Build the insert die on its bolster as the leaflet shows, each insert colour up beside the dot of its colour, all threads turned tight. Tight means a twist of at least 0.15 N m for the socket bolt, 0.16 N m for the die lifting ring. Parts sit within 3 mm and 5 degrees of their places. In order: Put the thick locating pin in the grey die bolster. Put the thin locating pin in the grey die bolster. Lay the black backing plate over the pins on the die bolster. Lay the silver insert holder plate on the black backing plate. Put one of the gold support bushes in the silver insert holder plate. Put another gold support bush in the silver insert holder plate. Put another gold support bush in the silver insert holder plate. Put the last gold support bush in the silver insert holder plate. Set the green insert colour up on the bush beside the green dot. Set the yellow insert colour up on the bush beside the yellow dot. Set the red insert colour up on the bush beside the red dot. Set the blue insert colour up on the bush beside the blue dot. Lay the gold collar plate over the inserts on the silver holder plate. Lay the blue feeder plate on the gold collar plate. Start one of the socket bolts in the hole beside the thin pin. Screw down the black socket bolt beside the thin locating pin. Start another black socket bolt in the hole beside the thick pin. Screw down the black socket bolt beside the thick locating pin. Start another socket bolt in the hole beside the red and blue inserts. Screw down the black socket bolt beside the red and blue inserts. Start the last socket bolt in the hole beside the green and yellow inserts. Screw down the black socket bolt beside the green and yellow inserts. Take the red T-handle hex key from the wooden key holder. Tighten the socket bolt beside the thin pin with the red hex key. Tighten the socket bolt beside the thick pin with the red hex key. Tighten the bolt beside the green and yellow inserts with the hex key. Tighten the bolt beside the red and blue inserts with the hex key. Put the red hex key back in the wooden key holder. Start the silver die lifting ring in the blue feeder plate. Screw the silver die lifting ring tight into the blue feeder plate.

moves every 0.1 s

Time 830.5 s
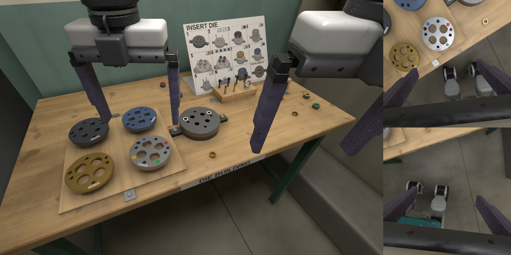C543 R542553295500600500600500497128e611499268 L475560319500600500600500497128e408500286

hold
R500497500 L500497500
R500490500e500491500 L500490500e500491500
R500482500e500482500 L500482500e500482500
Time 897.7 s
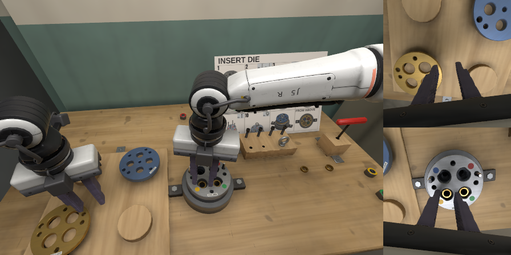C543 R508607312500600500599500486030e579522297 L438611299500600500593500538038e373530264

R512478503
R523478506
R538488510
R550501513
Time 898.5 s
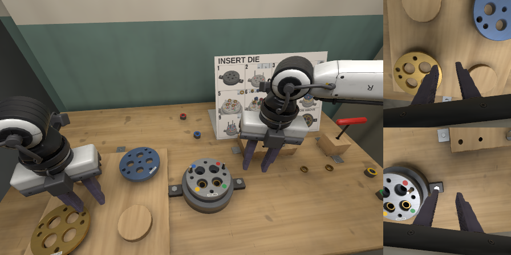C543 R547607323499600500599501486038e606523284 L438611299500600500593500538038e373530264

R561524516e529513478
R562524516
R561522516
R560520515
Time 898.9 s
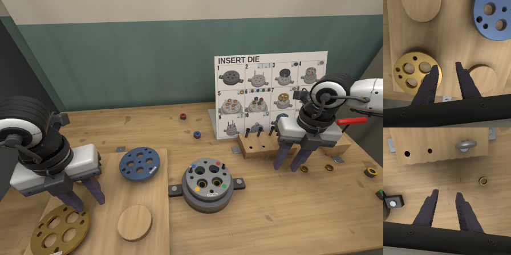C543 R573617330499600499599501486038e618529275 L438611299500600500593500538038e373530264

R554516515
R546512513
R532508509
R519505505
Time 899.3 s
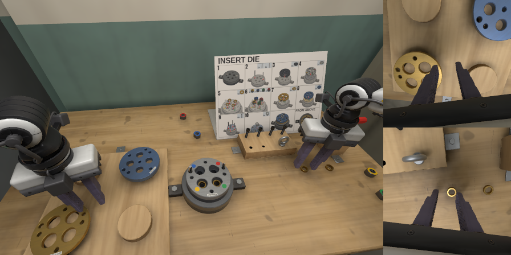C543 R591622335499600499599501486038e622533270 L438611299500600500593500538038e373530264

R508502502
R502501501
hold
R500500500
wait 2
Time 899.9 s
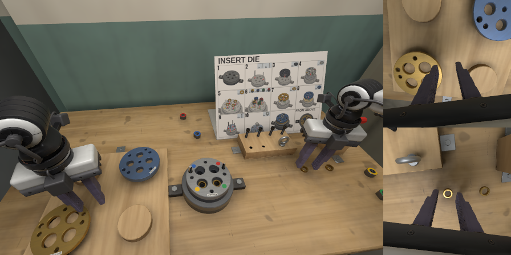C543 R592622335500600500599500486038e622534270 L438611299500600500593500538038e373530264

R501504500
R502508500
R501509500500499500500
R500508500500499500462
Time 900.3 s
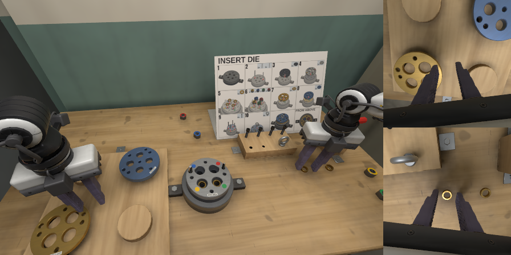C543 R593625335500600500599500487038e622535270 L438611299500600500593500538038e373530264

R500506500
R500503500
hold
hold
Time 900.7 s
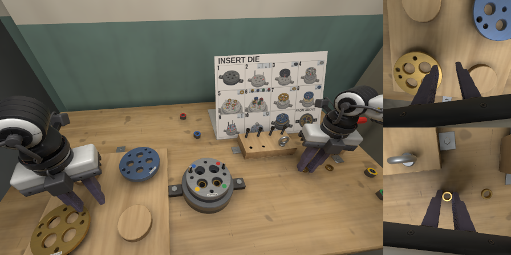C543 R593626335500600500599500487022e622535270 L438611299500600500593500538038e373530264

hold
R500500500
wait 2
R499492500
R497482500500501500500e500489499
R488468498500504500500
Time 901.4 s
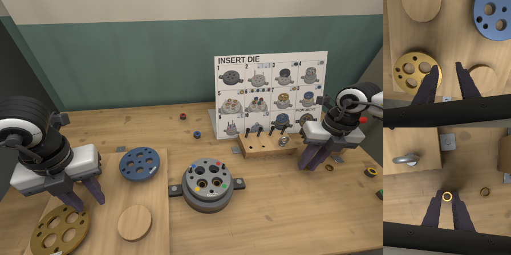C543 R592623335500600500599500486021e622533270 L438611299500600500593500538038e373530264

R476458496500507500500
R461453494500512500500
R447455492500515500500
R439466491499517500500
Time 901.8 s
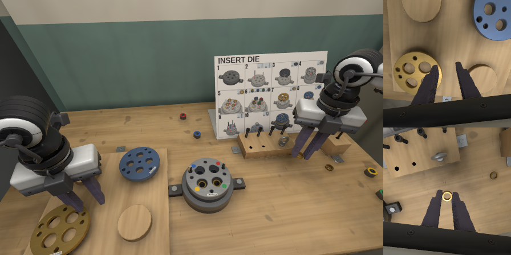C543 R576603333500600501595500470021e620525272 L438611299500600500593500538038e373530264

R435478491499519500500e473482524
R434490491499520501500e469485526
R435497491500520501500e466490526
R435501490500519501500e464493525
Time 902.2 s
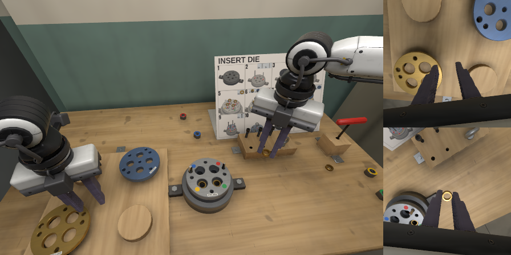C543 R551598329501600500585499447021e606519283 L438611299500600500593500538038e373530264

R435501490500519501500e460494524
R440502492500518501500e459495521
R449506493500515501500
R464516495500511501500
